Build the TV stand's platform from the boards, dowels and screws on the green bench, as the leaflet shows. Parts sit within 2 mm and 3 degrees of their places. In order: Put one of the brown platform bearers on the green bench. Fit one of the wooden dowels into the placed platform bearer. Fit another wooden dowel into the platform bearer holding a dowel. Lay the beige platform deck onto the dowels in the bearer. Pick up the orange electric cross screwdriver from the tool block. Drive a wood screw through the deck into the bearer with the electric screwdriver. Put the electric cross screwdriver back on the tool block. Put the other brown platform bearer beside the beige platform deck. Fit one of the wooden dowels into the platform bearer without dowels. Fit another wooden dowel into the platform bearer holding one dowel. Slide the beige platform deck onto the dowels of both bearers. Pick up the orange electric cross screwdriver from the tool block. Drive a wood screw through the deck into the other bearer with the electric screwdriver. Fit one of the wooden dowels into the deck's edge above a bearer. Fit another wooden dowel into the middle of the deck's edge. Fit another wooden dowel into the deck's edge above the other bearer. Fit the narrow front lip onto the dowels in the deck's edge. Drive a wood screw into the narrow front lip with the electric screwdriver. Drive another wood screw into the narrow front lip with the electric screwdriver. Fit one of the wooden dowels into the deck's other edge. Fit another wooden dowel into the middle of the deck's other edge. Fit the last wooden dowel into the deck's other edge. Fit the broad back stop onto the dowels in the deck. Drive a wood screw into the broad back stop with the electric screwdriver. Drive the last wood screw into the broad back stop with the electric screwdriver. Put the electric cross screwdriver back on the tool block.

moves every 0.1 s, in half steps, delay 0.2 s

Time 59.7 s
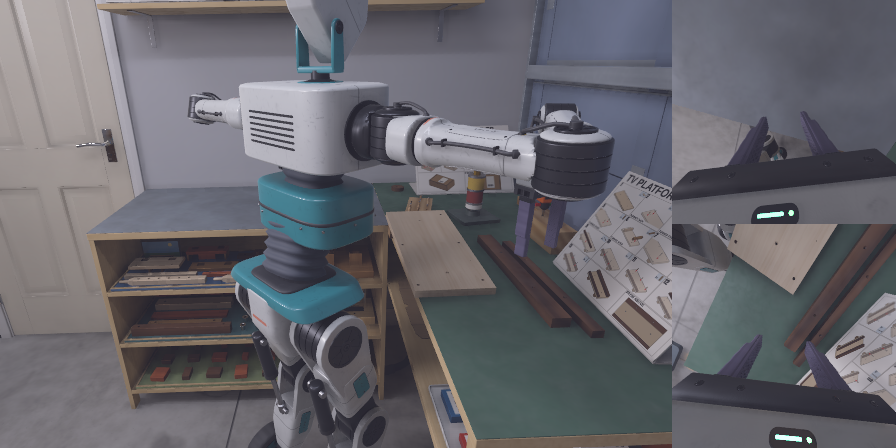C521 R605594455500600500588500548080e575531382 L462617608500600500587500549060e395532591

B500500579
B500500577
B500500574
B500500569
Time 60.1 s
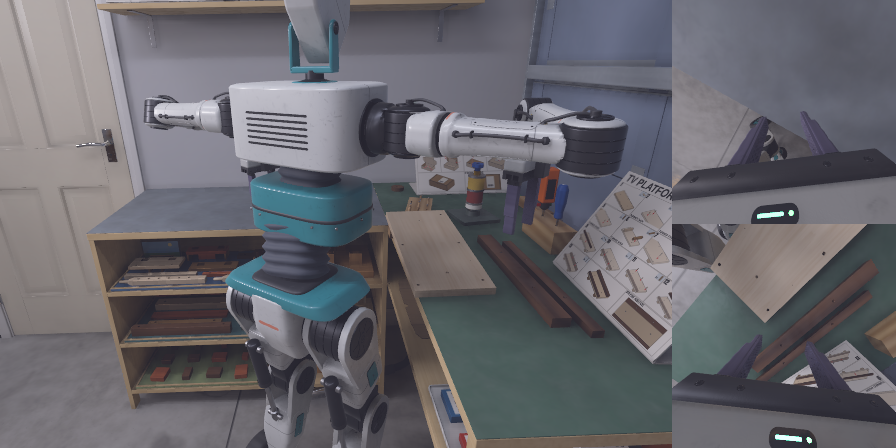C521 R608594486500600500574500568080e596531408 L432617600500600500573500568060e370532567

B500500563
L503500500 B500500557
B500500550
B500500543
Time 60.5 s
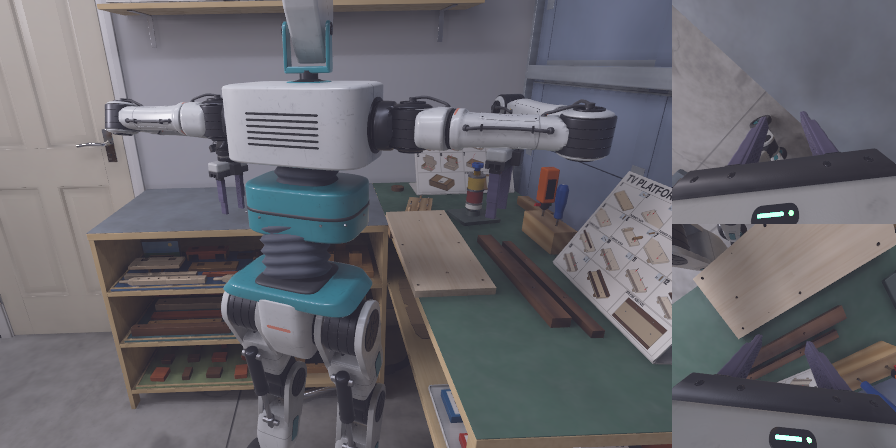C521 R604594513500600500558500581080e609531435 L408617588500600500558500582060e355532542

R502500499 B500500534
B500500525
L501500502 B500500516
R500502497 B501500507
